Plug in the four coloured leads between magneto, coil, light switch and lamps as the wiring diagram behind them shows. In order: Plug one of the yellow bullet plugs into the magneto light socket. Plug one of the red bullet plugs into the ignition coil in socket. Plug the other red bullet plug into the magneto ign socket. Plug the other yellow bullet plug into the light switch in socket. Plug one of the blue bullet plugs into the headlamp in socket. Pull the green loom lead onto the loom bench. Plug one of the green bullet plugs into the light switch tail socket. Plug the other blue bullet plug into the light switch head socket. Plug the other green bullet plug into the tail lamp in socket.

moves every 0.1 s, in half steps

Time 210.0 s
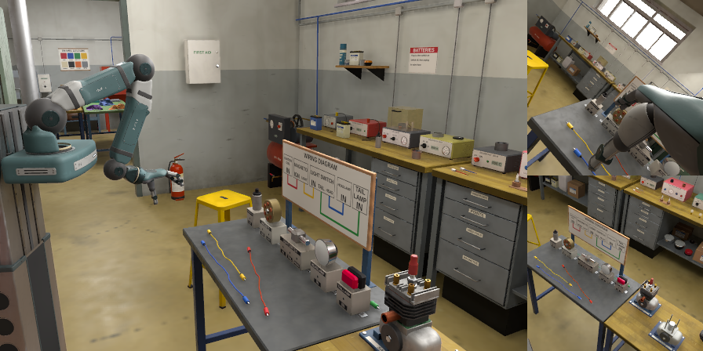C515 R405620644536588532571452552096t515488623i521606624m504606625e392504629

hold
Rm500498500
Ri498500500m500481499
Ri496500500m500456485
Ri495500500m501444462
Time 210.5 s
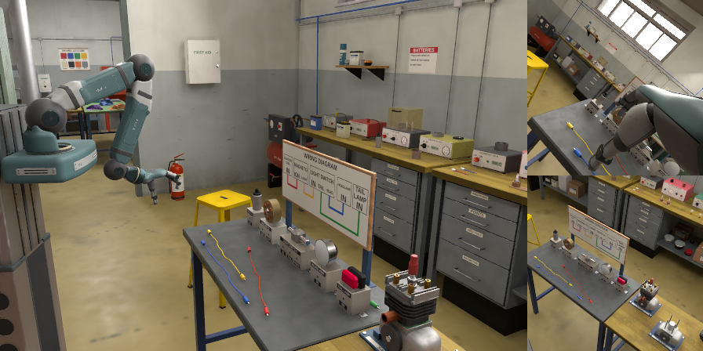C515 R405620644536588532571452552087t515488623i519605624m504574618e392504629

Rm502457456
Ri498500500m502481467
Rm501495486
Rm501498493
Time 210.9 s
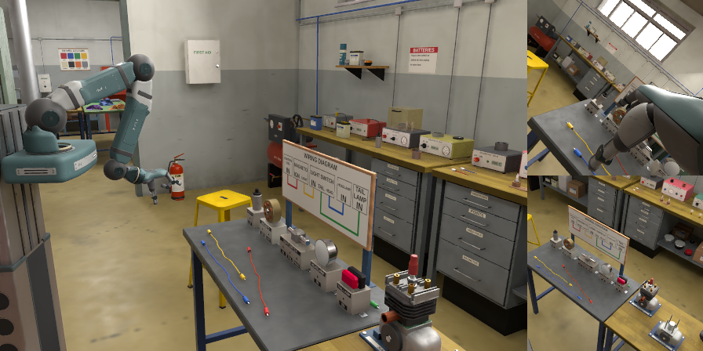C515 R405620644536588532571452552072t515488623i516605624m506544579e392504629

Rm500500495
B504500500
B516500500
B531500500
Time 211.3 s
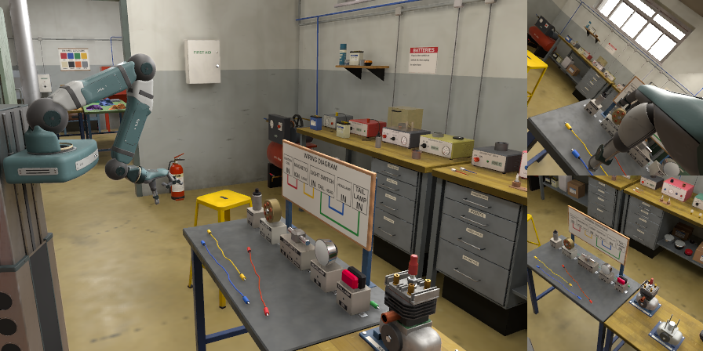C515 R408620645536588532570452552072t515488623i516605624m506544574e394504629

B546500500
B555500500
B560500500
B561500500
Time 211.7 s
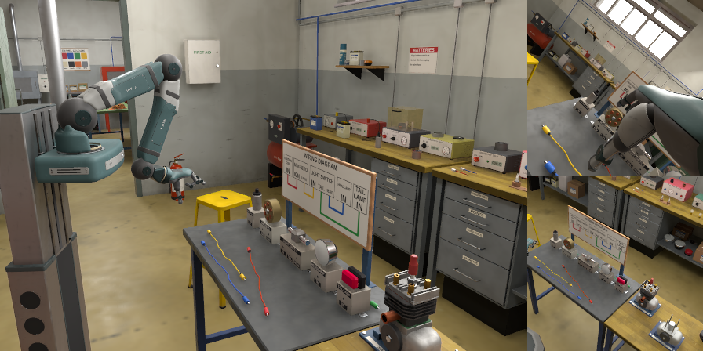C515 R428620645536588532571452552072t515488623i516605624m506544574e415504630

B556500499
B547500499
B534500500
B519500500
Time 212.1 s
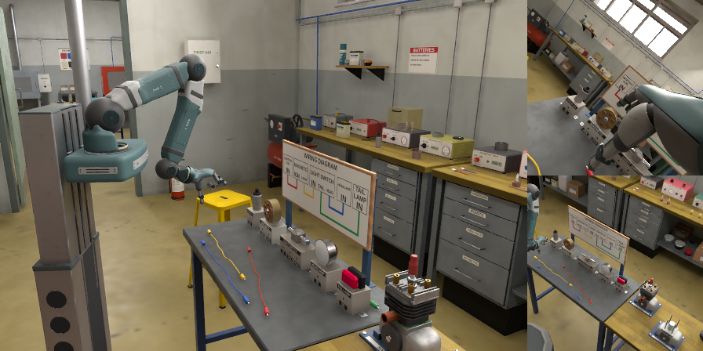C515 R450620646535588532571453552072t515488623i516605624m506544574e435504630

hold
hold
hold
hold
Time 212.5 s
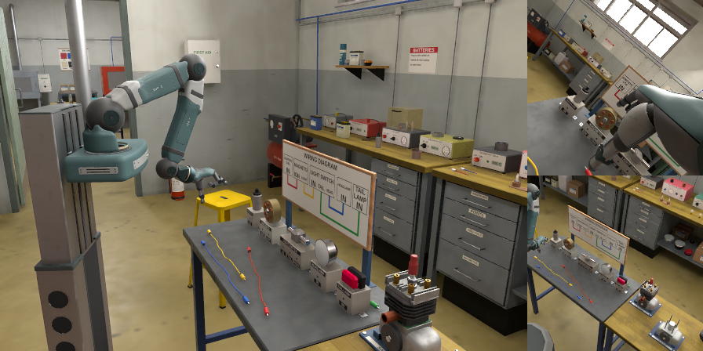C515 R449620646536588532571452552072t515488623i516605624m506544574e437504631

hold
hold
hold
R497508514501500508500t500507501i499494501
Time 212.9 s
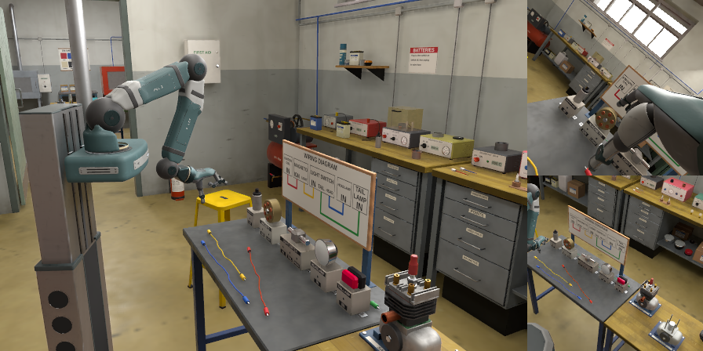C515 R450620646535588532571453552072t515488623i516605624m506544574e437504631

R495518534504500518500t500512501i499489501
R490532559505500533500t500514501i500487501
R485544579506502545500t500511498i500487494
R481554595505506553500t500511492i500487488
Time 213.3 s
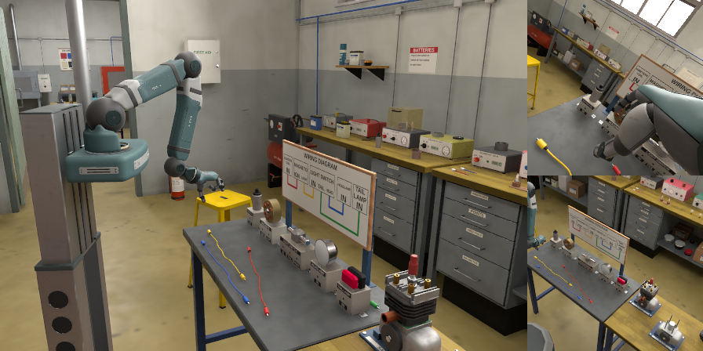C515 R447628660513593535581470550047t515504624i515587623m506544574e432502635

R479554598503508553500t501513483i501487483
R480546589500510546500t500510485i501490488
R483538571497510536500t500511489i501490494
R488526547496506524500t500506498i500501500
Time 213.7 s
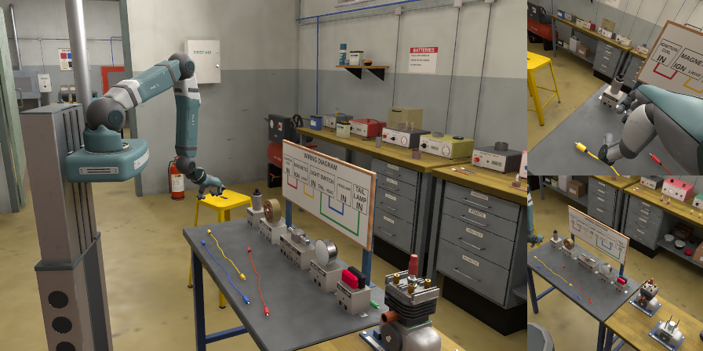C515 R442638676487593535590496544026t516518607i516573608m506544574e425503642

R493516530497504514500t501506498i501496498m500500499
R497508514499502508500i501496499m500499500
hold
Rt500502500m500500501
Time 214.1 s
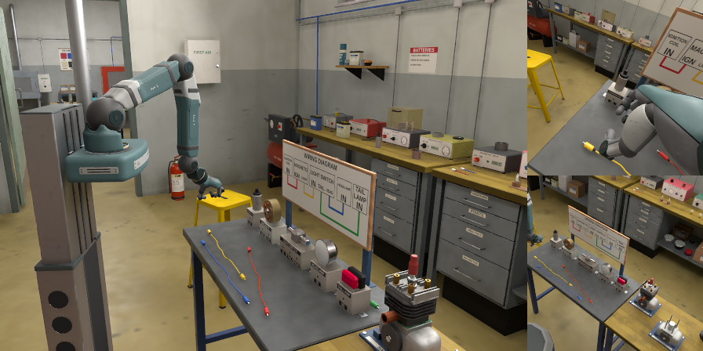C515 R441639679483592534591501542019t517522606i517570607m506543574e423504643

hold
Ri500499500
R500498500500500500500t500506498i501492498m500500498
Rt500500499i499500500m500500499
Rt500499500i499502501
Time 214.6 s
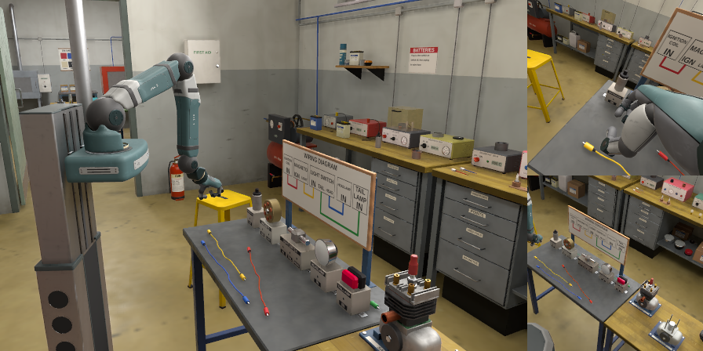C515 R441639679483592534591501542014t517526606i517566607m506544573e423503643

Rt500498501i499504501m500500501
R500508500e500508500
R500520500e500520500
R500534500e500534500
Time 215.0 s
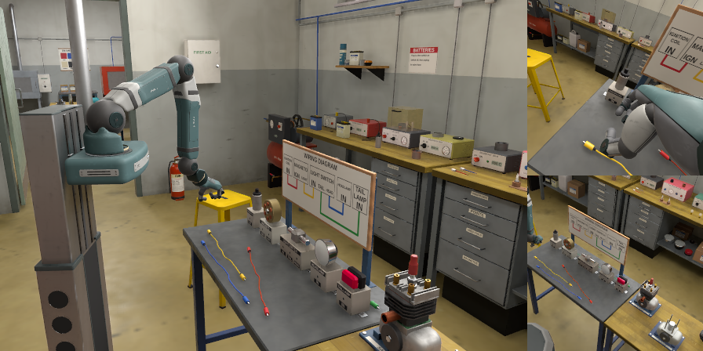C515 R441642679483592534591501542017t517524607i517569607m506544574e423505643

R500544500e502546500
R500554498e504556504
R500552498e504552504
R500542500e502544500
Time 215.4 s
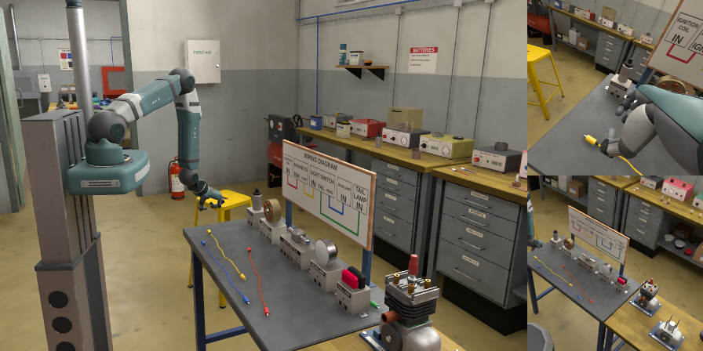C515 R441652679483592534591501542017t517524607i517569607m506544574e424516644

R500538500e498538500
R500540500e500542500
R500538500e500540500
R500538500e500540500
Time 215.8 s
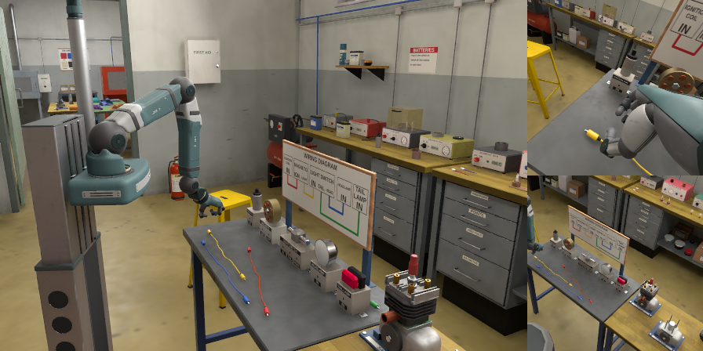C515 R441659679483592534591501542017t517524607i517569607m506544574e424524644

R500540500e500540500
R500538500e500540500
R500536500e500536498
R500538498e500540498
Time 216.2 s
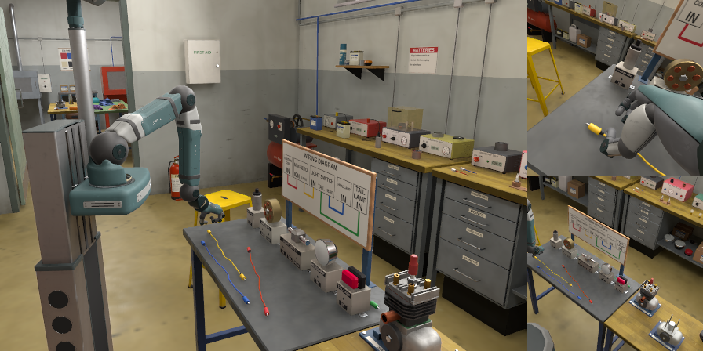C515 R441667679483592534591501542017t517524607i517569607m506544574e424532644

R500540498e500540498
R500534500e498534496
R500518500e496520496
R500506500
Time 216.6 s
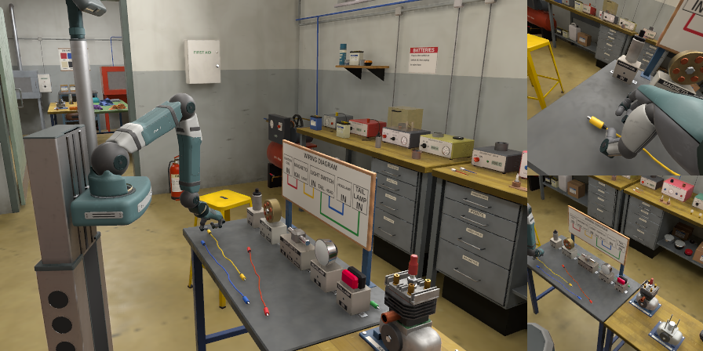C515 R441674679483592534591501542017t517524607i517569607m506544574e423538643

hold
hold
hold
hold
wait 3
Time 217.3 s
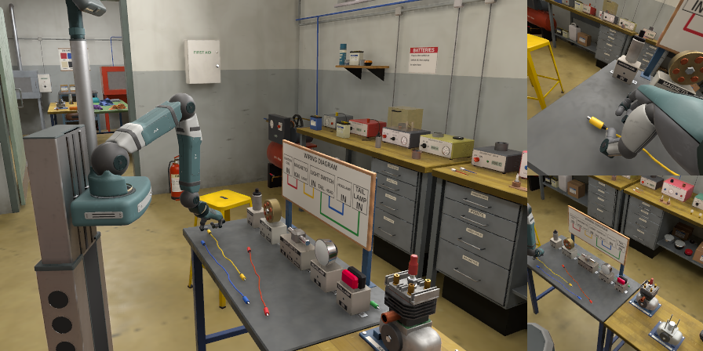C515 R441674679483592534591501542017t517524607i517569607m506544574e423538643

R492514519500496500500t500502500i500499500
R485526537500492500500t501506498i501495498m500500498
R487532533500492500500t500502499i500498499m501500500
R495530516t501506498i501494498m500500498
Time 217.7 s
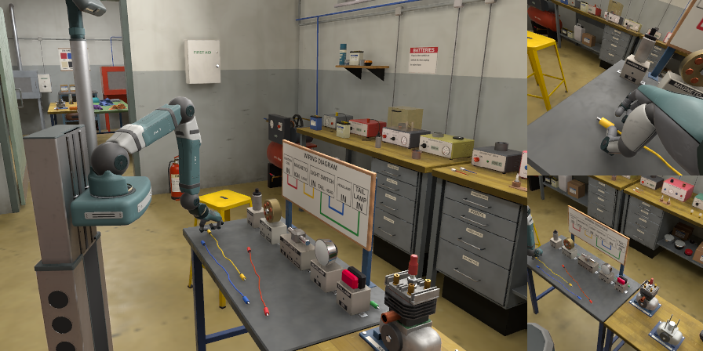C515 R439678684482593533589501546012t517528605i518566606m506544573e422542646

R498526504t500499501i500500501m500500501
R498520502t500503499i500496499m500500499
R498514502t500498501i500502501m500500502
Rt500498501i500502501
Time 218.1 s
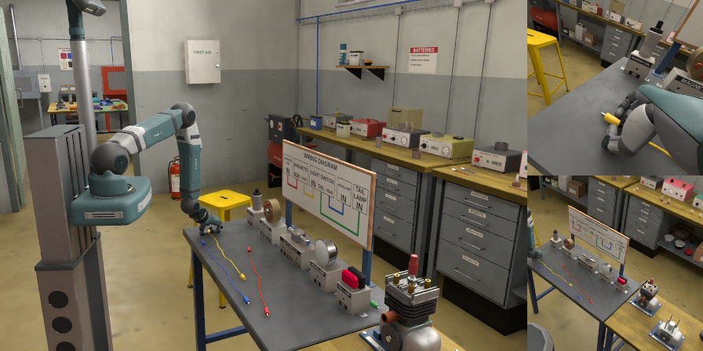C515 R439682685482592534589501546009t517530605i518564606m507543573e422547648

hold
Rt500497502
Rt500503501i500496501
hold
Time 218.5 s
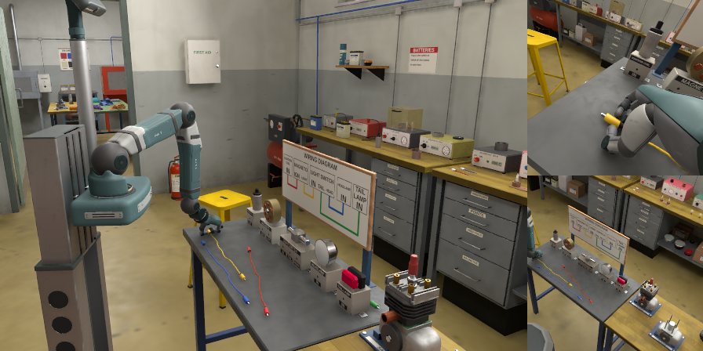C515 R439682685482592534589501546010t518529606i518564607m506543575e422547648

R498504500
Rt500503500i500495500
hold
Rt500502500i501495500
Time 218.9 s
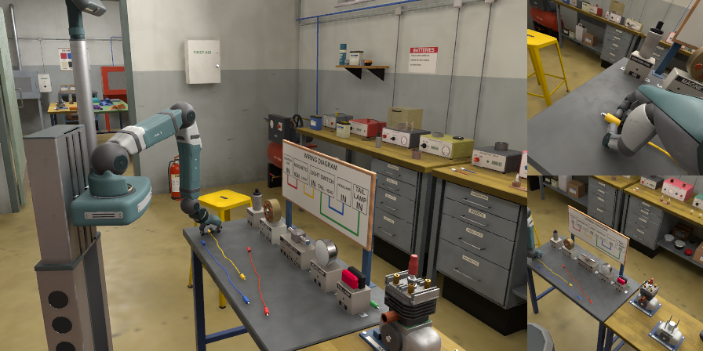C515 R439682685482592534588500547004t518533606i518560607m506543575e422547648

R500504500t500497500i501496500
Rt500501499i500498499m500500499
Rt500509496i501492495m500500497
R498500498t502517492i503487492
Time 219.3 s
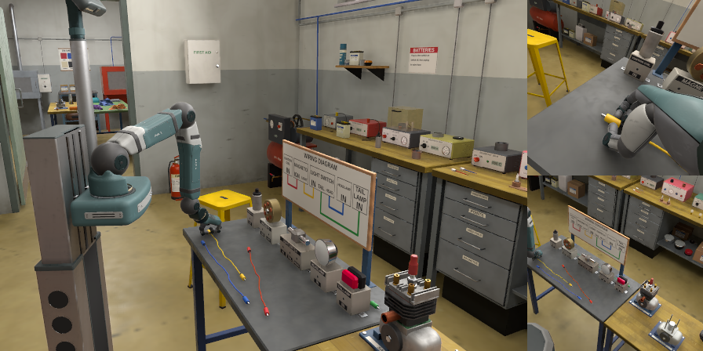C515 R439682685482592534588501547003t518533605i519557607m506543573e422547648

R498484498t502518491i503485491m500500497
R502464498500502502500t502516492i503485492m500500497
R515440491501518512500t501512495i502488494m500500497
R530428479504536526500t501508497i501492496m500500497
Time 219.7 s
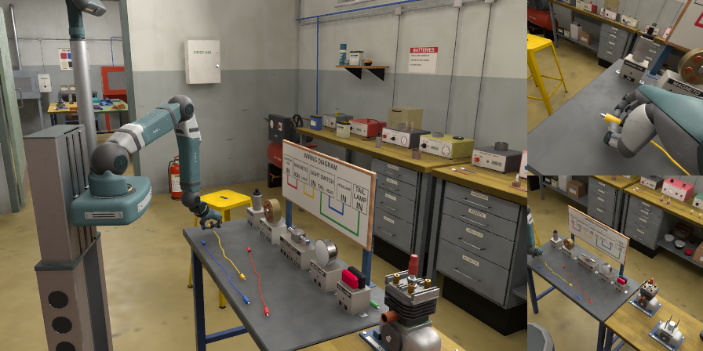C515 R440674684479591536592506539000t517535606i522556607m507544569e422540645

R554444463505554535500m500500497
R571474450506566539500t502510494i498490494m500500497
R582496443506572539500t503513493i502488493m500500497
R584502441506572539500t503514492i503487492m500500497
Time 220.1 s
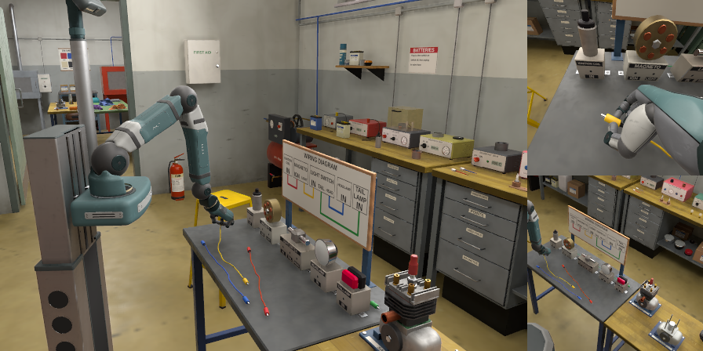C515 R454668675475582551595531496000t518535605i519557607m507544566e426531636

R584502441507572537500t502516491i503485491
R582504439507574535500t503518490i504484490m500501498
R584504438507574533500
R584504438505576533500i504484489
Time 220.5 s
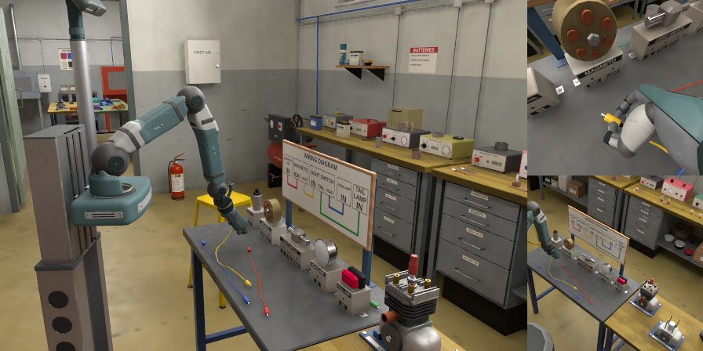C515 R471669664487575565570554453000t518535605i519557607m507545563e434531627

R587508446505576533500t502517490
R588514458505572529500
R580522477502554520500
R569524494501534514500
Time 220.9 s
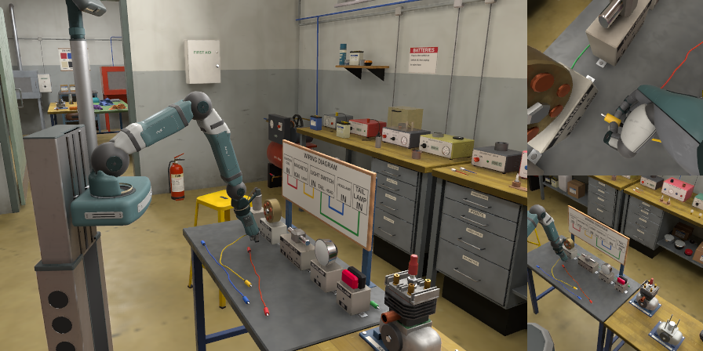C515 R488672658504572569533565431000t518535605i519557607m507545563e441535622

R548520504499516506500
R528514505
R512506503t502516491i503485490
R504502500t502512494i503488493m500501499
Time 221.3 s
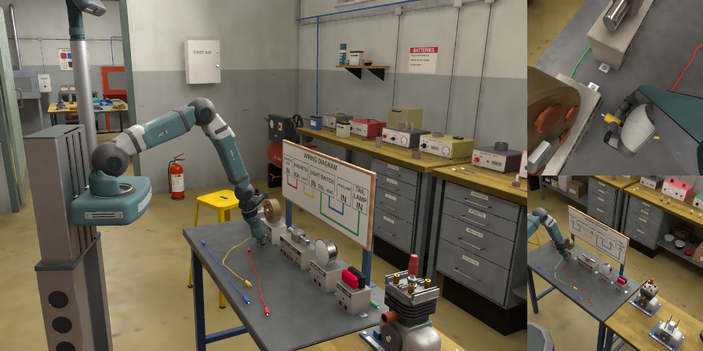C515 R494675659506572569528565430000t518535605i519557607m507545563e443540622

Rt501507497i501492496m500501498
hold
Rm500500499
Rm500500501
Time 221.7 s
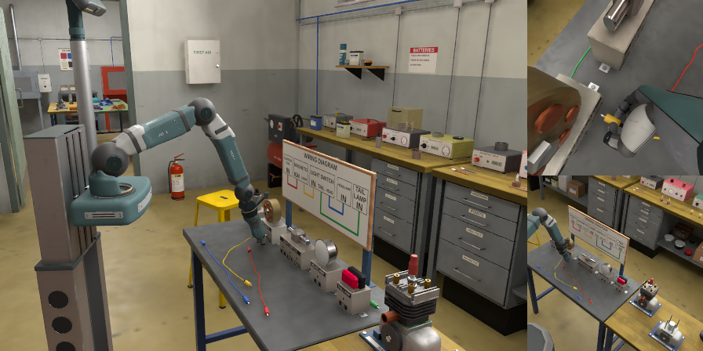C515 R494675659506572569529565430002t518534606i518557607m507546561e443541622

hold
hold
R506500503
R512498505500502502500
R515500507
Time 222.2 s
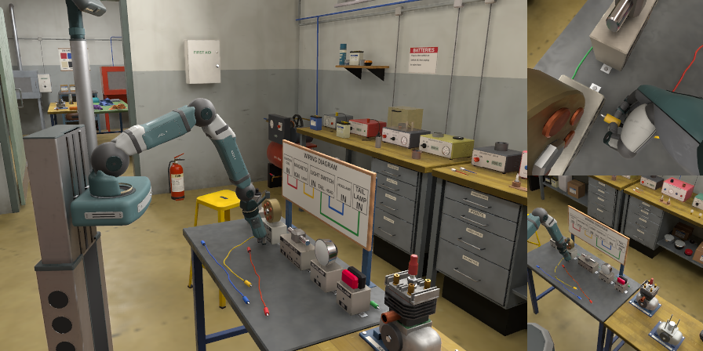C515 R495674660506572569528565429002t518534606i518557607m507546562e444541622

R515500507
R510500505
R510498503
Rt502510496i502491495
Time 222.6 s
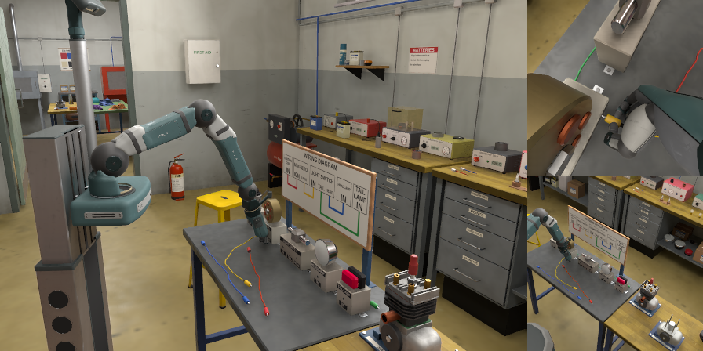C515 R496674660506572569527565429002t517535606i518557607m507546562e444542622

R510500505t502512494i502489493
R508500505t503514493i503487492
R508500505t503515492i503486491
R510500505t504517490i503484490
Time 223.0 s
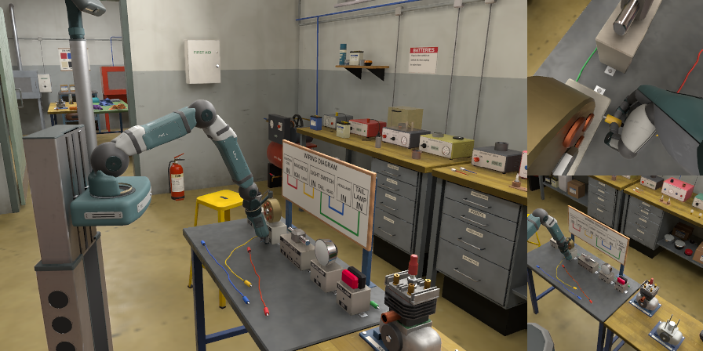C515 R497675661506572569527565429001t516535605i519557607m507546562e444542622

R511500507t504518490i504484489
R513498509
R513498507
R513498507
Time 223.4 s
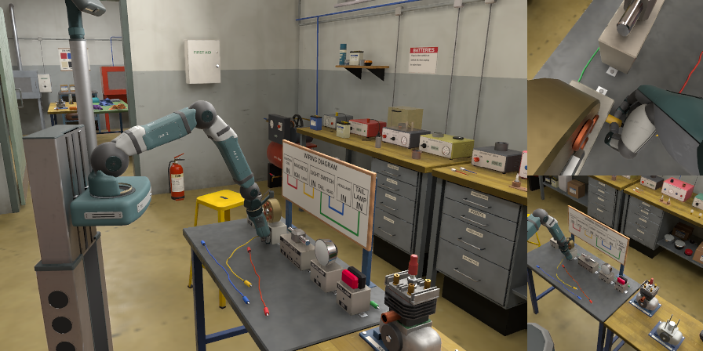C515 R498675661506572569527565429001t516535605i519557607m507546562e444543622

R515498509
hold
R515496507
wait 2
R510496505t502509496i502491496
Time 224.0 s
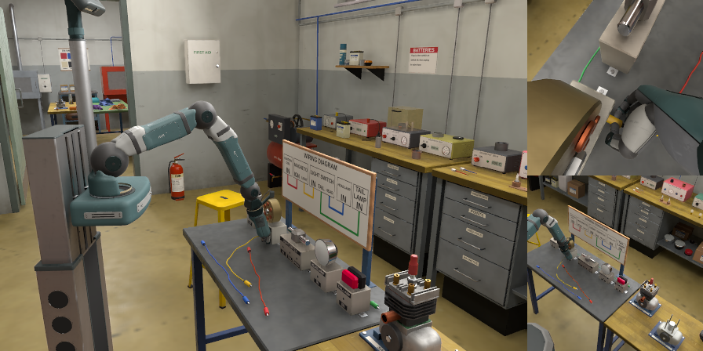C515 R499675662506572569527565429001t515535605i519557607m507546562e445544622

R504496504t501500500i500499500
R500498502t500498501i500502500
R496496500500498500500t500496500i499503499
R491482491t500489500i499511499m500499503
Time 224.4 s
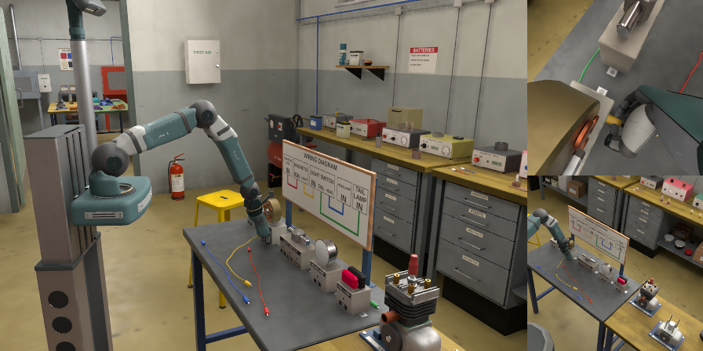C515 R498674661506572569528565429006t515532606i518560607m507546563e444543622

R484464482t500489500i498512500m500498507
R477448468499488494500t501493500m500498507
R474442455497474486500t501499501i499503501m500499507
R473452449494454477500m500500505
